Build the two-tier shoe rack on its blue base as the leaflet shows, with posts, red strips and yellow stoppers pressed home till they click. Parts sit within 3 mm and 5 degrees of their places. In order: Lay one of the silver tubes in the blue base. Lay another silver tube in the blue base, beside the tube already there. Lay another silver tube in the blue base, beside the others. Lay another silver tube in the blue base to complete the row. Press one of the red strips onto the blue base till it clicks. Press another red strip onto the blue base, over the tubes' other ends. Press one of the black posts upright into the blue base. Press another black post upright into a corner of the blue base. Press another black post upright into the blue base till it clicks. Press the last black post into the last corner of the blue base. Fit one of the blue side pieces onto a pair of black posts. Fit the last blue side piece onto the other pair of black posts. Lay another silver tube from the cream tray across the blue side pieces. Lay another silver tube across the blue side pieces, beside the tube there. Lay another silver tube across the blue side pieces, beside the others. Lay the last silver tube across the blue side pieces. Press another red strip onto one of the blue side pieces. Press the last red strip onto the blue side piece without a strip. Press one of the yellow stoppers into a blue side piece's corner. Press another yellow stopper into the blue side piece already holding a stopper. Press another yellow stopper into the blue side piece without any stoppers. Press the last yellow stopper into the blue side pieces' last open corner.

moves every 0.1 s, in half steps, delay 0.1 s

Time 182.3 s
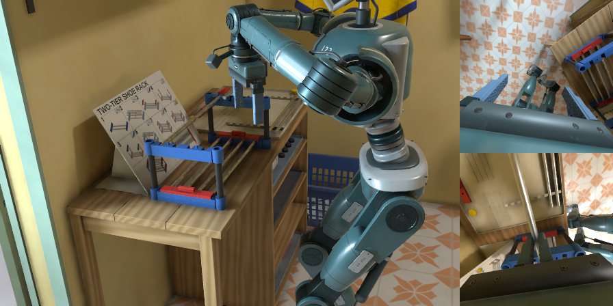C524 R504640706499600501593501464011e572599733 L504610540500600500467500594110e538573476

R445502407500502500500e408508478
R445502409e406506471
R445502409e412504466
R447500414e416498461
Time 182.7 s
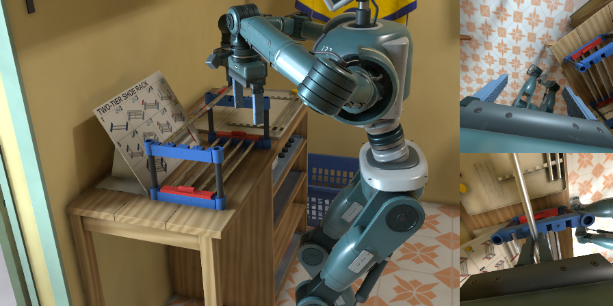C524 R491641685500600501593500463011e552600727 L504610540500600500466500594110e538573476

R460500433e441500469
R474500456
R488500479
R496500492
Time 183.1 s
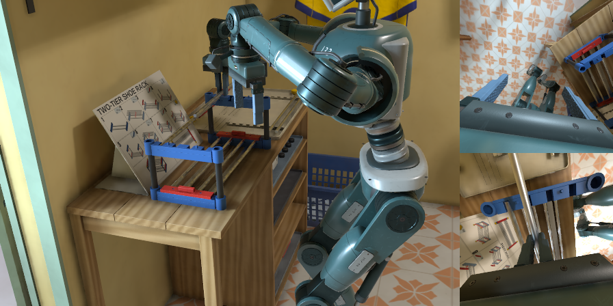C524 R485641674500600501593501463011e542600721 L504610540500600500466500594110e538573476

hold
hold
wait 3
R501502503
hold
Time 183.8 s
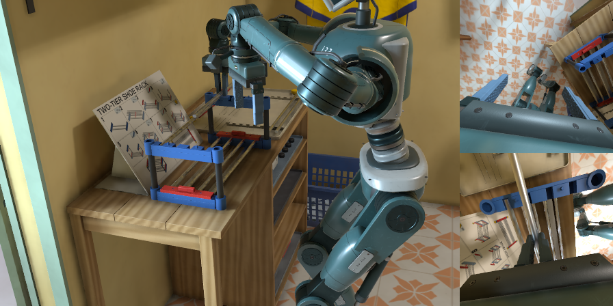C524 R485641674499600500593501463011e542600721 L504610540500600500466500594110e538573476

R500500500
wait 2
R491498481
R483500459
R478500443503500499500
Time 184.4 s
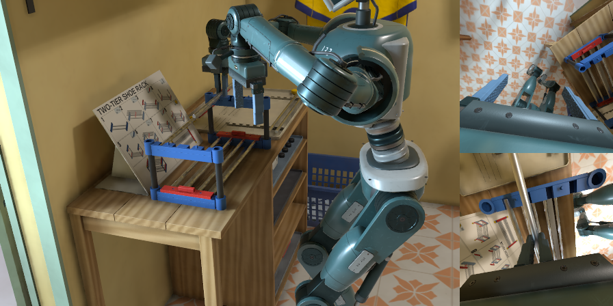C524 R484641671499600500593501463011e538600719 L504610540500600500466500594110e538573476

R476502436504500499500
R474502435
R475502438502500501500
R478504443503500499500
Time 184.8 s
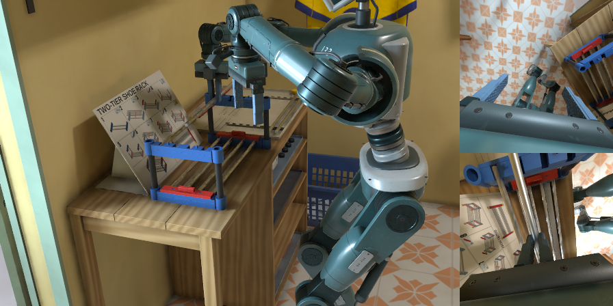C524 R478641658500600503593501463011e527600709 L504610540500600500466500594110e538573476

R479506447e463492457
R480506450
R482508457
R489516469
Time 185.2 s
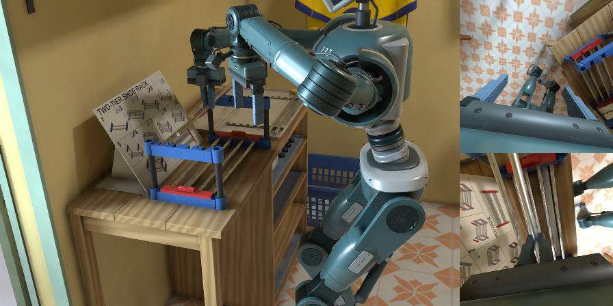C524 R474643646501600504593501463011e520600700 L504610540500600500466500594110e538573476

R493522481
R497522491
R499520497
R499520497
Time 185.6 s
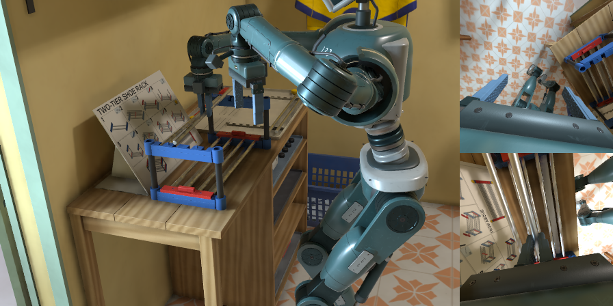C524 R472647642501600504593501463011e519602698 L504610540500600500466500594110e538573476

R497516495
R499512497497500501500
R500510500
R500510500496500501500
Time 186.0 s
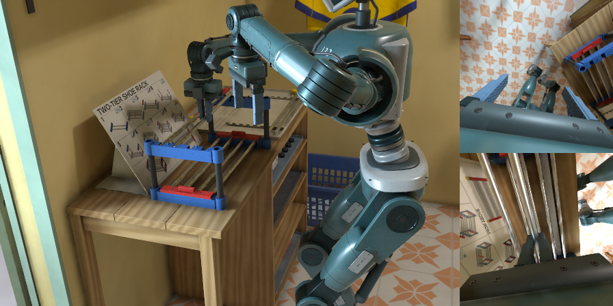C524 R472651642500600503593501463011e519604698 L504610540500600500466500594110e538573476

R500510500496500501500
R500506500497500501500
hold
hold
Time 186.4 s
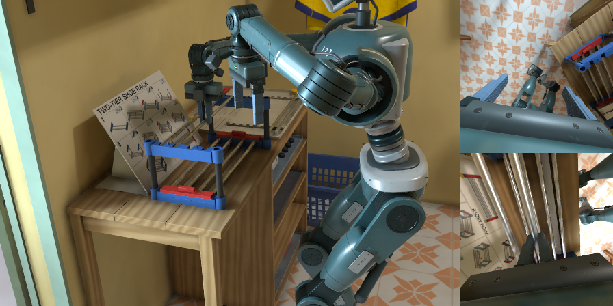C524 R472652642499600500593501463011e520605699 L504610540500600500466500594110e538573476

R500500500500500500510
R500500500500500500508
hold
hold
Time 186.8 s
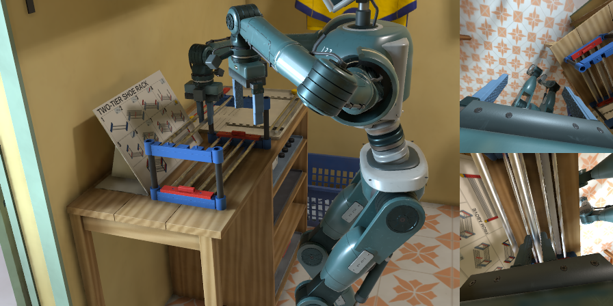C524 R472652642499600500593501463019e520605699 L504610540500600500466500594110e538573476

R500498500
R500480500
R503460503
R516450524
R529450549
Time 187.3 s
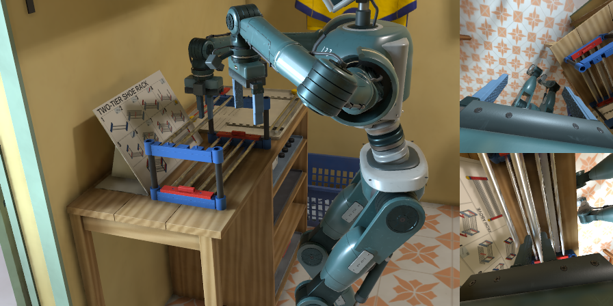C524 R473645643499600500593501463019e521602701 L504610540500600500466500594110e538573476

R543462570
R552478583
R555488591e572490571
R555494591
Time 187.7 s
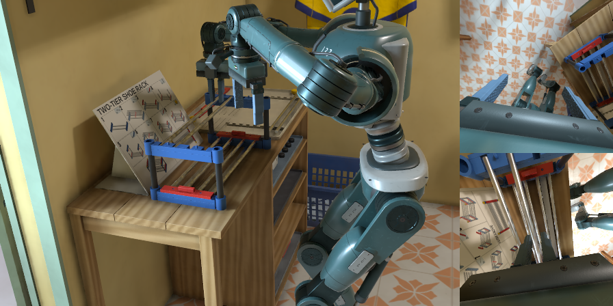C524 R484639661499600500593501463019e534600715 L504610540500600500466500594110e538574476

R555498591
R555502591
R555502591
R555504591
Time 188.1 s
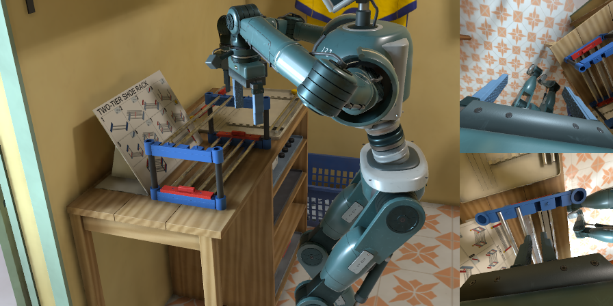C524 R496639681499600500593501463019e554600728 L504610540500600500466500594110e538574476

R555504591
R554504590
R554502588
R556502589
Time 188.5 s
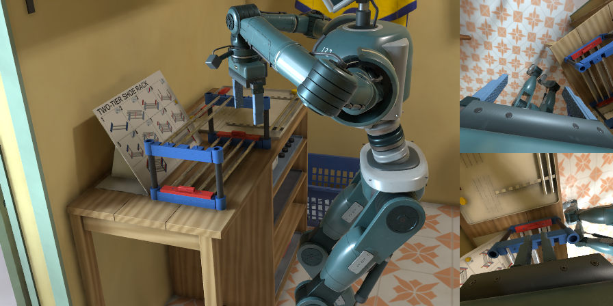C524 R509640702499600500593501463019e575599734 L504610540500600500466500594110e538574476

R555504591
R555504591
R554502590500498500500
R555504591
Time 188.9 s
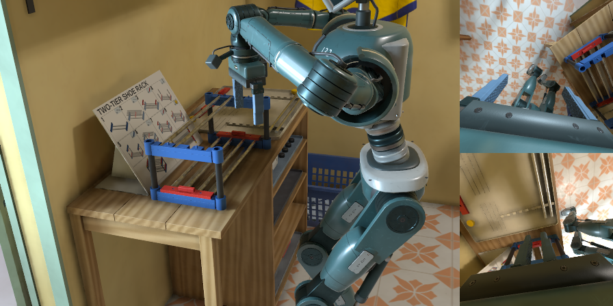C524 R523641724499600500593501464019e595597733 L504610540500600500466500594110e538574476

R555508591
R554516590
R553528586
R552540583e539498489
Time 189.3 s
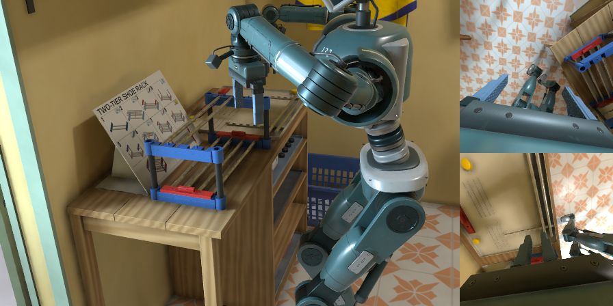C524 R533644742499600500593501464019e607594731 L504610540500600500466500594110e538574476

R546554575
R538568566
R531582554
R525592539
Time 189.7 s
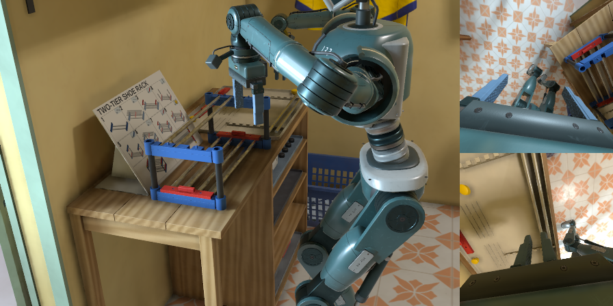C524 R542659757499600500593500464019e611594729 L504610540500600500466500594110e538573476

R517596526
R509592518
R504574508
R501550503
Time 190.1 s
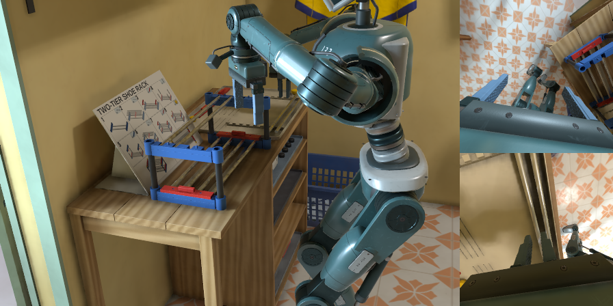C524 R545679761500600500593500464019e607595731 L504610540500600500466500594110e538573476

R500524500
R500506500
hold
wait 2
R500516500
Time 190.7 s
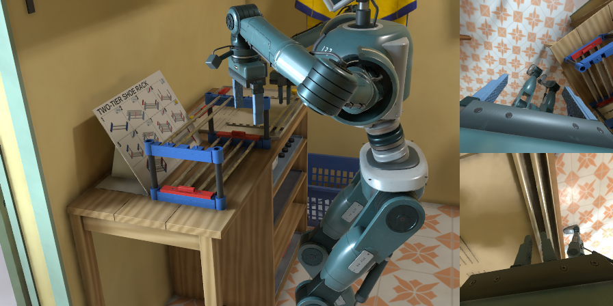C524 R545682761499600500593501464019e606595731 L504610540500600500466500594110e538573476

R500530500
R500534500
R500532500
R500528500
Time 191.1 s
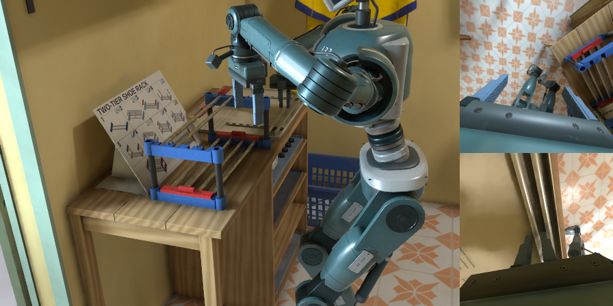C524 R545688761500600500593501464019e603596732 L504610540500600500466500594110e538573476

R498522499
R500512500
R500504500
hold
